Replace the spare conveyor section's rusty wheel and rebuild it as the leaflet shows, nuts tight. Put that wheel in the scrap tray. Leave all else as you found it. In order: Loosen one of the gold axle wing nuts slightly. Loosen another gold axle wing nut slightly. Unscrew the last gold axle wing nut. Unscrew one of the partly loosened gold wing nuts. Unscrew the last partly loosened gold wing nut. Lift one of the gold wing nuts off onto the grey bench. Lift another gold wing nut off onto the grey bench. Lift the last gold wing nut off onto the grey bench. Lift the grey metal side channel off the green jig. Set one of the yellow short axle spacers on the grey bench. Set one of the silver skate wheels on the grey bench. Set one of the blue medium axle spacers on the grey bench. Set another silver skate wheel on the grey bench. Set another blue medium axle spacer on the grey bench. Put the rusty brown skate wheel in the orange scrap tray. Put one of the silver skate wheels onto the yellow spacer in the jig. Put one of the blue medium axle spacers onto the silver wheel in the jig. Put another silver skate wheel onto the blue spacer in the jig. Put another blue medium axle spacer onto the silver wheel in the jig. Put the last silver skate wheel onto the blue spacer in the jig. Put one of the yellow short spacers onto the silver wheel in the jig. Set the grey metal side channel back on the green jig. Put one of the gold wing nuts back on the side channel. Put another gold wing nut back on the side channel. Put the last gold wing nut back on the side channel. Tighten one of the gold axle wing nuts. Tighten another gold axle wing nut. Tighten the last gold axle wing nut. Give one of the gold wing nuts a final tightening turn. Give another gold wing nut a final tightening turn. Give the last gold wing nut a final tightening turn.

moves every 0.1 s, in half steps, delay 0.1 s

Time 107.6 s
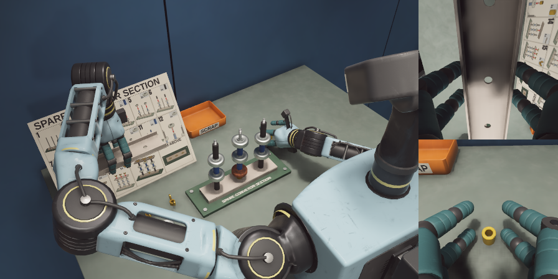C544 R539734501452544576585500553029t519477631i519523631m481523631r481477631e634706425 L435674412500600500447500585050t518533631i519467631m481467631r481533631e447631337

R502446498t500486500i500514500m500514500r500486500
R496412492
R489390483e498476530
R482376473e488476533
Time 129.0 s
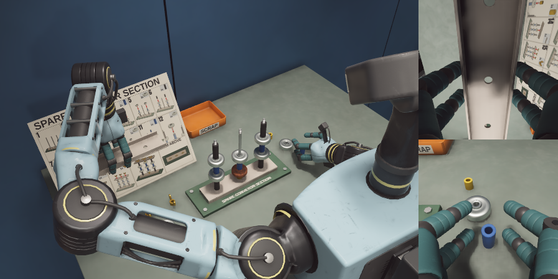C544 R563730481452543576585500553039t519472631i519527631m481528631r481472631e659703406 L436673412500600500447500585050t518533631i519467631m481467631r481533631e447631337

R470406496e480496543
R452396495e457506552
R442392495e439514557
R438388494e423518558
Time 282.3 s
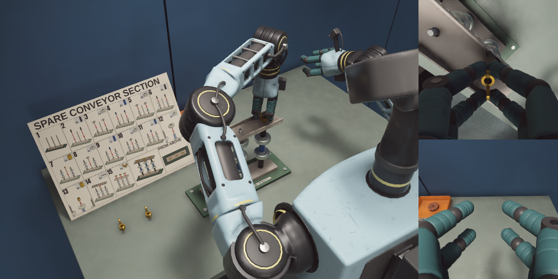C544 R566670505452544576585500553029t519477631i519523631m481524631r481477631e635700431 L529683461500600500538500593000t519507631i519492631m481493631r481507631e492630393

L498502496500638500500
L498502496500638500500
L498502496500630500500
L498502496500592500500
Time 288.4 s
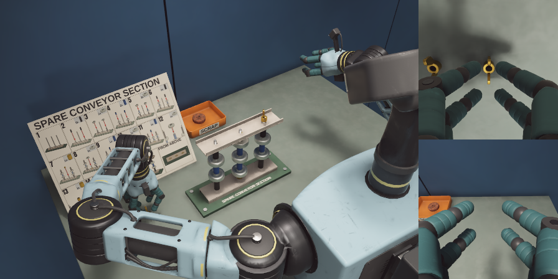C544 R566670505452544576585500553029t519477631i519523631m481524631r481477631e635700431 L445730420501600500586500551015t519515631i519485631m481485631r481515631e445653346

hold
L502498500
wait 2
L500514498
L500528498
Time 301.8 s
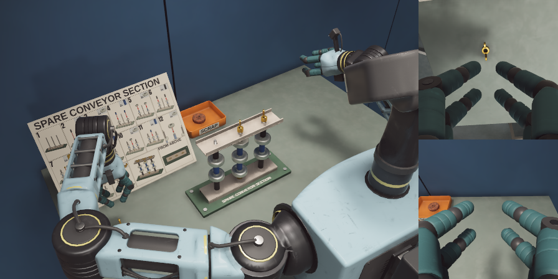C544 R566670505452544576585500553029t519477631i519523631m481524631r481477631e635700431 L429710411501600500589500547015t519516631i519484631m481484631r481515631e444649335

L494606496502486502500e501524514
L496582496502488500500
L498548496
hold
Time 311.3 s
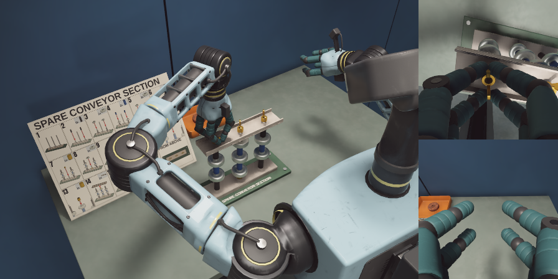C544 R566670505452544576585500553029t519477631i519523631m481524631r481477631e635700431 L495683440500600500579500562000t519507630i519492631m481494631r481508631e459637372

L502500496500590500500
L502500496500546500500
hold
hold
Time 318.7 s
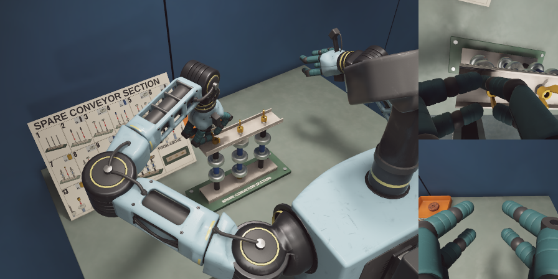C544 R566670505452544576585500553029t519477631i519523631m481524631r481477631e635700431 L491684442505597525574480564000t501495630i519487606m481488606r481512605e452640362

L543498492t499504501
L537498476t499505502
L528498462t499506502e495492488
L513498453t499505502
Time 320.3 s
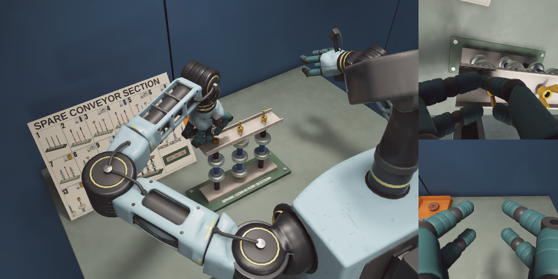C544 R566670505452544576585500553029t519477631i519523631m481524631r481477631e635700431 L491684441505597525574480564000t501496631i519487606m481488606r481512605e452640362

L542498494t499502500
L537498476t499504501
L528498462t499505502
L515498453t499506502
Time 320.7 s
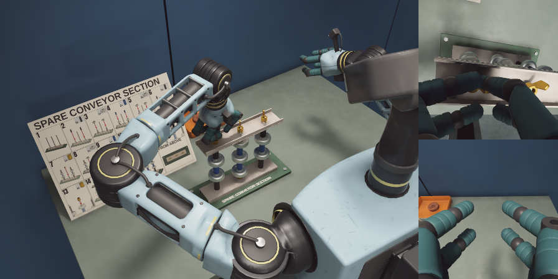C544 R566670505452544576585500553029t519477631i519523631m481524631r481477631e635700431 L498684443504597526574480564000t502495630i519487606m481488606r481512605e453639365

L499498448t499505501
L481498455
L468500464e482500461
L461500482t499499499
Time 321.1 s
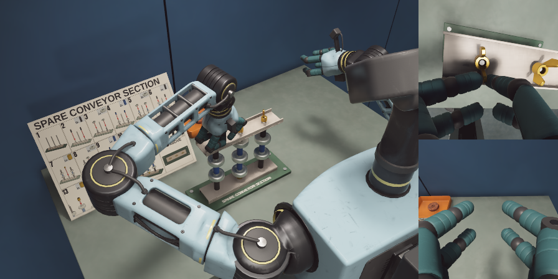C544 R566670505452544576585500553029t519477631i519523631m481524631r481477631e635700431 L499684436504596526574479564001t501504634i519487606m481488606r481512605e451640360

L458500500t499496499
L463500518t499495498
L472500532t499494498
L488500541
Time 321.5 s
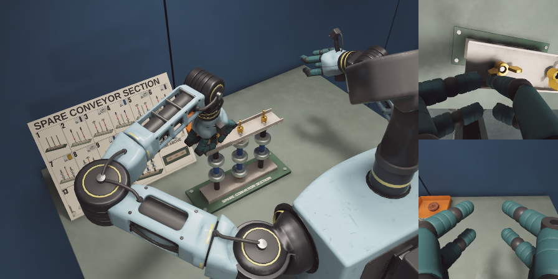C544 R566670505452544576585500553029t519477631i519523631m481524631r481477631e635700431 L492684435505597526574479564001t501504634i519487606m481488606r481512605e449640356

L503500546t499497499
L520500541
L532500532
L541500514
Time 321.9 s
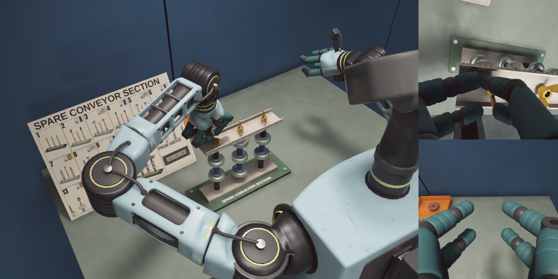C544 R566670505452544576585500553029t519477631i519523631m481524631r481477631e635700431 L491684442505597525574480564000t501496631i519487606m481488606r481512605e452640362

L542498496t499502500
L537498478
L528498464t499503501
L515498453t499505501
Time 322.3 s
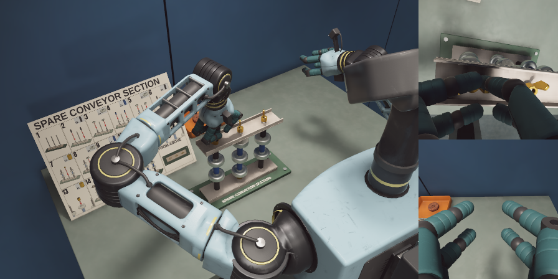C544 R566670505452544576585500553029t519477631i519523631m481524631r481477631e635700431 L498684443504597525574480564000t501495631i519487606m481488606r481512605e454639365

L499498448t499505501
L483498455
L470500466
L471500480
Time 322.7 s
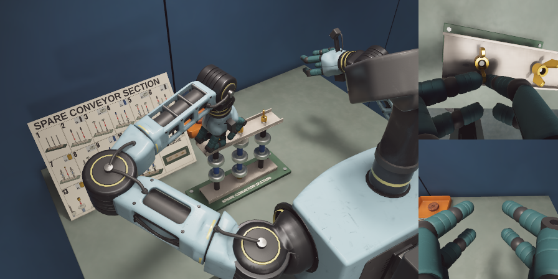C544 R566670505452544576585500553029t519477631i519523631m481524631r481477631e635700431 L499684436504596526574479564000t501504633i519487606m481488606r481512605e451640360

L480500491
hold
Lt499497499
hold
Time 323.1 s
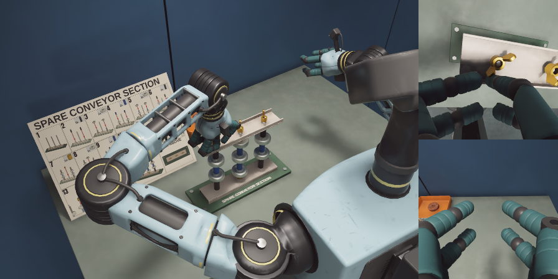C544 R566670505452544576585500553029t519477631i519523631m481524631r481477631e635700431 L495684434505597526574479564001t501504634i519487606m481488606r481512605e449640357

Lt499496498
L498490498t500494498
L498472498t500493497
L502460502t500493497
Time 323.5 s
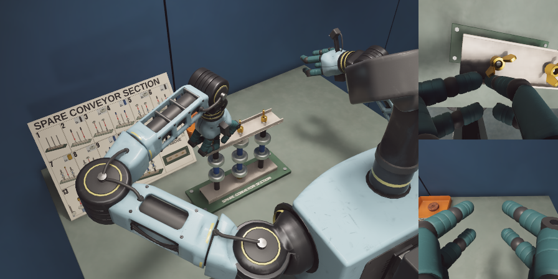C544 R566670505452544576585500553029t519477631i519523631m481524631r481477631e635700431 L495684434505597525574480564000t501503633i519487606m481488606r481512605e449640357

L510462509e511478515
L522474527t499500500
L537486550t500503501
L548494569
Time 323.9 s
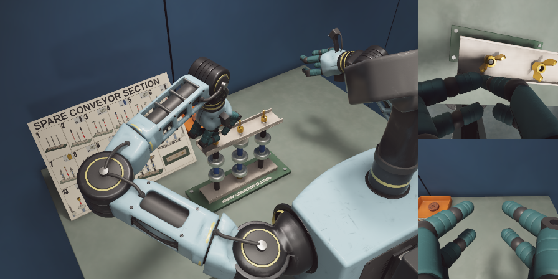C544 R566670505452544576585500553029t519477631i519523631m481524631r481477631e635700431 L496678435505597525574480564000t501496631i519487606m481488606r481512605e451637359

L554498577t500502501
L548504567
L535512548
L521524525
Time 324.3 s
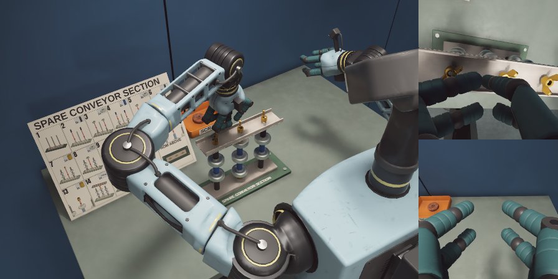C544 R566670505452544576585500553029t519477631i519523631m481524631r481477631e635700431 L505677448505597524574480564000t501500632i519487606m481487606r481512605e459635372

L508536508
L506536504
L511522511
L521508515
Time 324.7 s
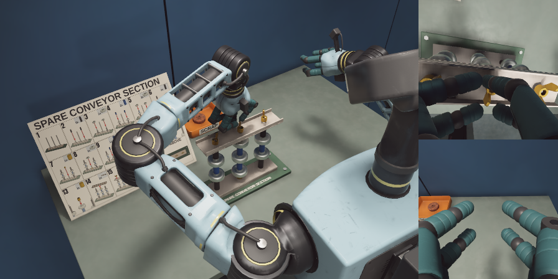C544 R566670505452544576585500553029t519477631i519523631m481524631r481477631e635700431 L507682452504597525574480564000t501500632i519487606m481487606r481512605e461637375

L531502516
L538500506
L541498492
L536498474t499503501
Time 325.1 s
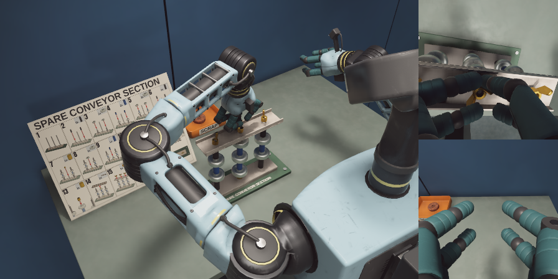C544 R566670505452544576585500553029t519477631i519523631m481524631r481477631e635700431 L512684455504597525574480564000t502497632i519487606m481487606r481512605e465638379

L526498459
L511498453t499503501
L493498450
L479498455t499500499
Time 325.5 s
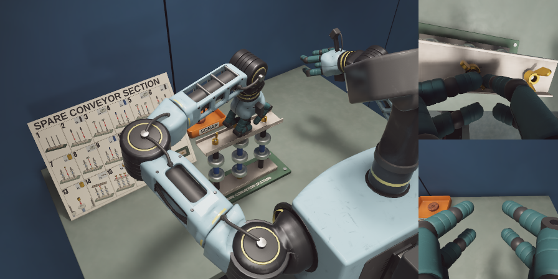C544 R566670505452544576585500553029t519477631i519523631m481524631r481477631e635700431 L517684450504596526574480564000t502501633i519487606m481487606r481512605e464637378

L466500466t499499499
L459500484
L458500502t499496498
L463500518t500495498
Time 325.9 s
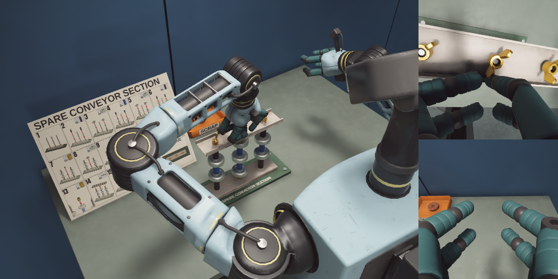C544 R566670505452544576585500553029t519477631i519523631m481524631r481477631e635700431 L512684444505596526574479564001t501504634i519487606m481487606r481512605e459638373

L474500533t500494497e511494513
L487500543e521492523
L505500546t499498499e528498534
L520500541e530502536
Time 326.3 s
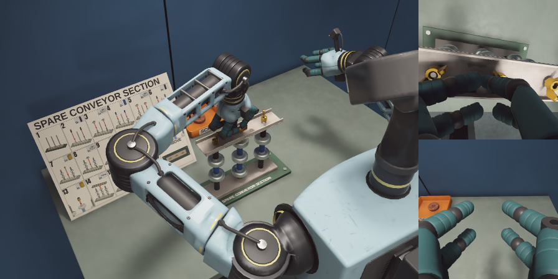C544 R566670505452544576585500553029t519477631i519523631m481524631r481477631e635700431 L507684449505597525574480564000t502497631i519487606m481487606r481512605e460637373

L534500530
L539500512
L543498492t499504501
L536498474t499505502
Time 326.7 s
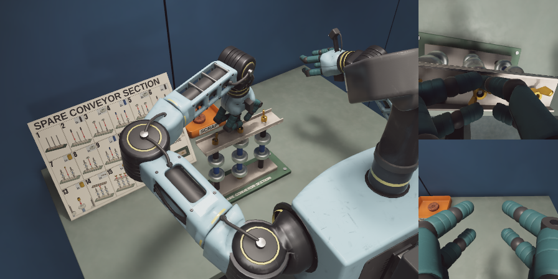C544 R566670505452544576585500553029t519477631i519523631m481524631r481477631e635700431 L511684455505597525574480564000t501495630i519487606m481487606r481512605e464637379

L526498459t499506502
L511498453t499505502
L495498450
L481498455
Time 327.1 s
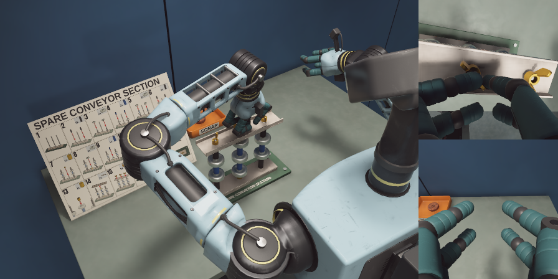C544 R566670505452544576585500553029t519477631i519523631m481524631r481477631e635700431 L516684451504597526574480564000t501501633i519487606m481487606r481512605e464637378

L468500466
L459500482
L458500500t499497499
L463500518t499496498
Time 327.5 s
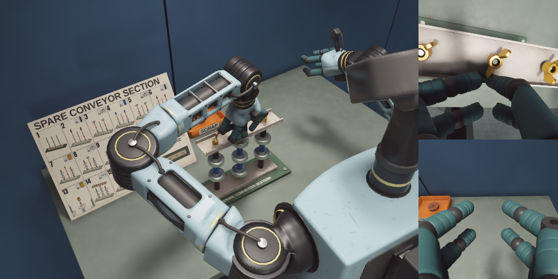C544 R566670505452544576585500553029t519477631i519523631m481524631r481477631e635700431 L512684444505596526574479564001t501504634i519487606m481487606r481512605e459637373

L474500533
L488500541t500496498
L503500546t500497498
L520500541
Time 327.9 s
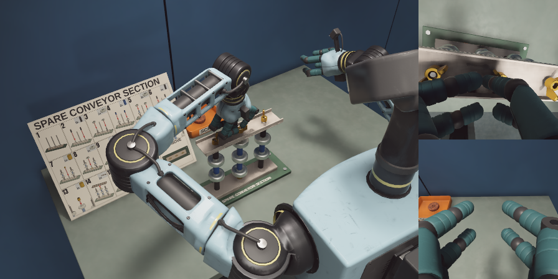C544 R566670505452544576585500553029t519477631i519523631m481524631r481477631e635700431 L507684449505597525574480564000t501499632i519487606m481487606r481512605e459638373

L532500532
L539500512t499501500
L542498494t499504501
L537498476t499505502
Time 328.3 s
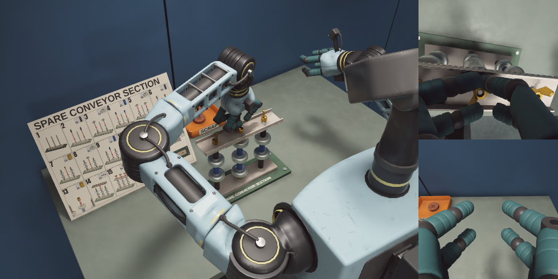C544 R566670505452544576585500553029t519477631i519523631m481524631r481477631e635700431 L511684455505597525574480564000t502495630i519487606m481487606r481512605e464638379

L528498462
L513498453t499504502
L495498450
L481498455t499500500
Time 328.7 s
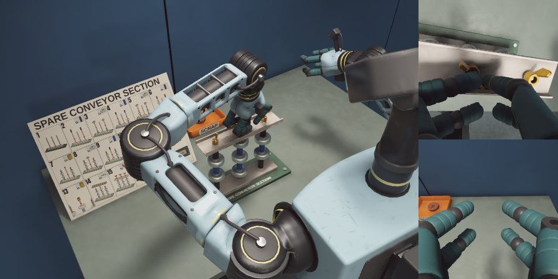C544 R566670505452544576585500553029t519477631i519523631m481524631r481477631e635700431 L517684450504597526574480564000t501501633i519487606m481487606r481512605e464637378

L466500464
L459500482
L458500500t499497499
L463500518t499496498
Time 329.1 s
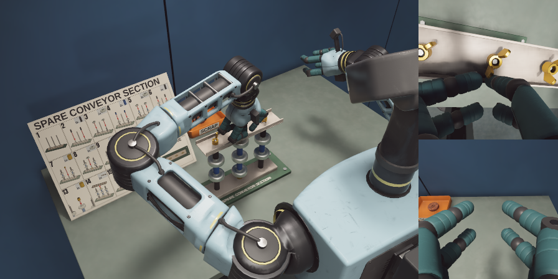C544 R566670505452544576585500553029t519477631i519523631m481524631r481477631e635700431 L512684444505596526574479564000t501504634i519487606m481487606r481512605e459638373

L472500532e509496511
L488500541
L503500546t500497498
L520500541
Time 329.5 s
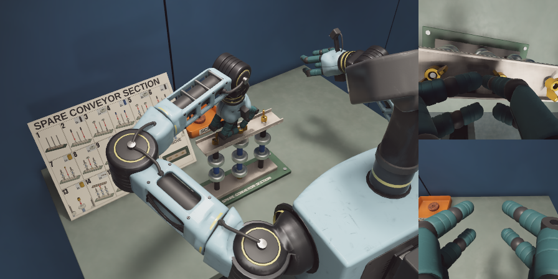C544 R566670505452544576585500553029t519477631i519523631m481524631r481477631e635700431 L507684449505597525574480564000t501499632i519487606m481487606r481512605e460638373

L532500530
L539500512
L542498494t499504502
L537498478t499506502
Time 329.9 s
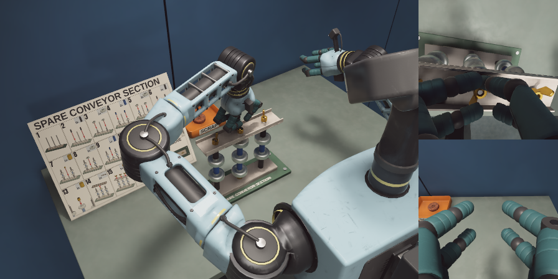C544 R566670505452544576585500553029t519477631i519523631m481524631r481477631e635700431 L511684455505597525574480564000t502494630i519487606m481487606r481512605e464637379

L528498462t499506502
L513500453
L497498448t499502501
L483498455
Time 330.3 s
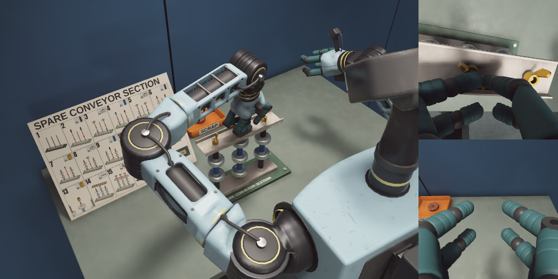C544 R566670505452544576585500553029t519477631i519523631m481524631r481477631e635700431 L517684450504597526574480564000t502501632i519487606m481487606r481512605e464637378

L470498468t499499500
L469500482t499497499
L478500491
hold
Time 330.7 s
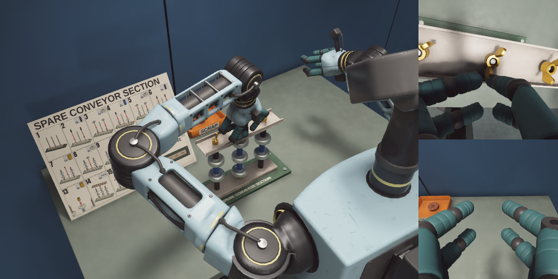C544 R566670505452544576585500553029t519477631i519523631m481524631r481477631e635700431 L513684445505596526574479564001t501505634i519487606m481487606r481512605e459637373

Lt499496498
Lt500495498
hold
Lt500494498
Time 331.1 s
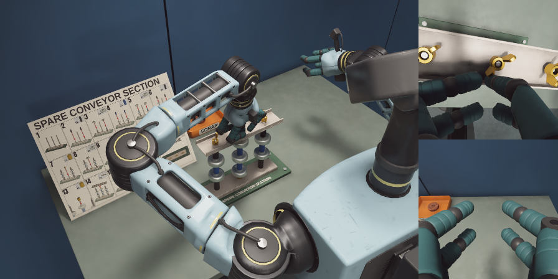C544 R566670505452544576585500553029t519477631i519523631m481524631r481477631e635700431 L512684444505597525574480564000t501503634i519487606m481487606r481512605e459637373

Lt500494497
L498484496
L498466496t500495498
L502458504
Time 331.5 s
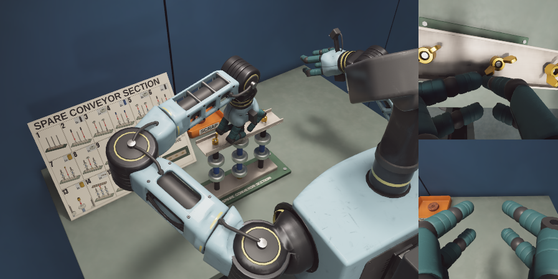C544 R566670505452544576585500553029t519477631i519523631m481524631r481477631e635700431 L512683444505597525574480564000t501498632i519487606m481487606r481512605e459637373

L509464515t500501500
L526480536t500503501
L541490556t500504501
L552496571
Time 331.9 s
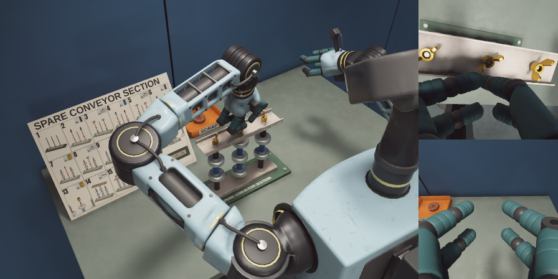C544 R566670505452544576585500553029t519477631i519523631m481524631r481477631e635700431 L513677447505597525574480564000t501497631i519487606m481487606r481512605e462634375

L554500575
L545506561
L530514542
L515528519
